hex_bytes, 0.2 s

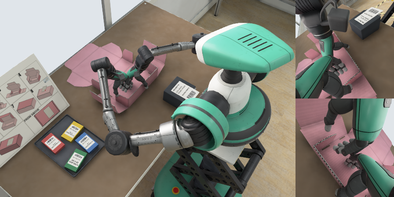R -15 1130 905, 34 93 -11, -89 36 27, 75, tips 13 5 125, 21 95 125, 5 94 125, -12 97 122, -28 97 106. L -96 1081 833, -2 97 -25, -62 -21 -75, 37, tips 15 -20 124, 21 -73 126, 4 -73 125, -13 -73 122, -28 -75 109. Base. Camera 1164, 2 80 59, 100 -3 0

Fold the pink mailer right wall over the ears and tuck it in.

8008008008008008002F380A7D380A8008008008008008008008008008008008006898446D07FF7F281A9B7800800800800800800800800800800800800800800800800800800
